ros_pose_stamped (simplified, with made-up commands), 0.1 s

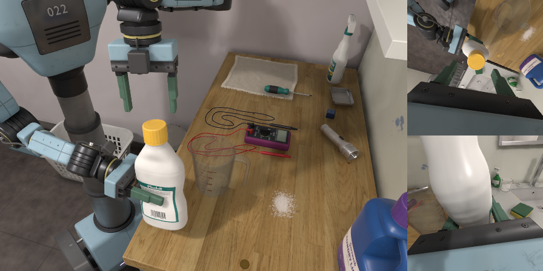R 513 -16 155, 88 47 -12, 48 -86 19, 59. L 471 4 363, 16 -12 -98, 74 67 4, 78. Camera 883 -238 705, -54 51 -67, 68 73 0
right_pose: {position: {x: 0.5131, y: -0.0162, z: 0.1545}, orientation: {x: -0.707, y: -0.251, z: -0.655, w: 0.097}}
right_gripper: {position: 0.0589}
left_pose: {position: {x: 0.4714, y: 0.0037, z: 0.3633}, orientation: {x: 0.405, y: 0.909, z: -0.023, w: 0.099}}
left_gripper: {position: 0.0780}

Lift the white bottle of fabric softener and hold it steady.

right_pose: {position: {x: 0.5128, y: -0.0163, z: 0.1567}, orientation: {x: -0.705, y: -0.250, z: -0.656, w: 0.097}}
right_gripper: {position: 0.0542}
left_pose: {position: {x: 0.4788, y: 0.0011, z: 0.3353}, orientation: {x: 0.417, y: 0.903, z: -0.025, w: 0.099}}
